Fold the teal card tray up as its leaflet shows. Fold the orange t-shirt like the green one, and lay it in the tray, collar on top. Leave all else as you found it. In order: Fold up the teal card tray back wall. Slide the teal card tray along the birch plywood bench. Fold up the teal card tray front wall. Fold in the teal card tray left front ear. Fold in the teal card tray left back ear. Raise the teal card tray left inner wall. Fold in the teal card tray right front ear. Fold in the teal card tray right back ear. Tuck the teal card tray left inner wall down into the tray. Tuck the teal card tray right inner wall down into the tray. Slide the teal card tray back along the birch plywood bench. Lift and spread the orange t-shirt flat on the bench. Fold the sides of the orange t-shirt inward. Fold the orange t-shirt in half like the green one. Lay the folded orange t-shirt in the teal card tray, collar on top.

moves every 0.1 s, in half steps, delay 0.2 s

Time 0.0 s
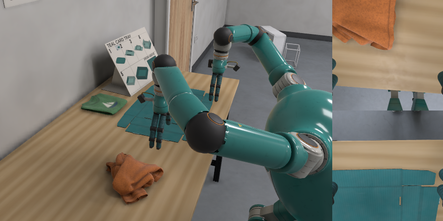C529 R560644551499600500471500404126t500425646i512574647m488574647e610599606 L503646469501600500529500596126t500575645i512426647m488426647e527600400

hold
B501499500
B502496500
B504491500
B506486500
B508482500
B510478500
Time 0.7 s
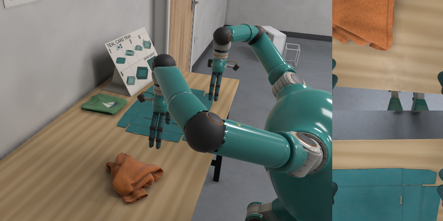C529 R560644553499600500471500404126t500425646i512574647m488574647e610599608 L503646471501600500529499596126t500575645i512426647m488426647e527600402

B512475500
B513472500
B515469500
B516466500
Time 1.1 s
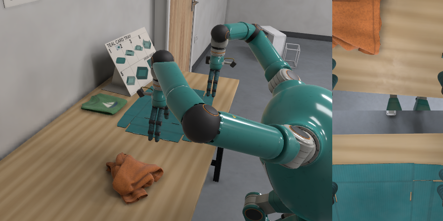C529 R559644563499600500471500404126t500425646i512574647m488574647e609599618 L502646481501600500529499596126t500575645i512426647m488426647e526600412

B516464500
B517463500
B517463500
B517463500
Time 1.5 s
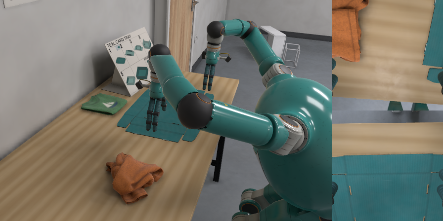C529 R556644579499600500471500404126t500425646i512574647m488574647e606599634 L499646497501600500529500596126t500575645i512426647m488426647e524600428

B517463500
B517464500
B517465499
B516467499
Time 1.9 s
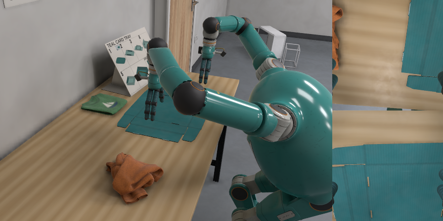C529 R554644597499600500471500404126t500425646i512574647m488574647e604599652 L497646515501600500529500596126t500575645i512426647m488426647e521600445

B514469500
B512472500
B511475500
B510479500
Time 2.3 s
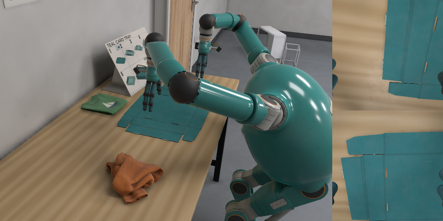C529 R552644613499600500471500404126t500425646i512574647m488574647e602599668 L494646531501600500529500596126t500575645i512426647m488426647e519600462

B508483500
B506487500
B504492500
B502496500
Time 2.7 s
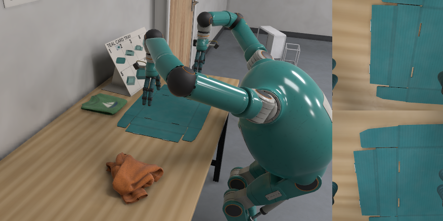C529 R550644624499600500471500404126t500425646i512574647m488574647e601599679 L493646542501600500529500596126t500575645i512426647m488426647e517600472

hold
hold
hold
hold
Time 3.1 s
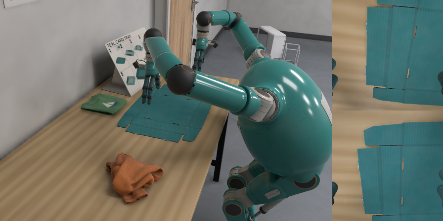C529 R550644626499600500471500404126t500425646i512574647m488574647e600599681 L493646544501600500529500596126t500575645i512426647m488426647e517600475

hold
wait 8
R502508484500488500500t500501500i500499500m500499500 L506512517
R504516468502476500500t500504501i500497501m500497501 L512524534
R505520464502470500500t500516505i500488504m500488504 L513530542
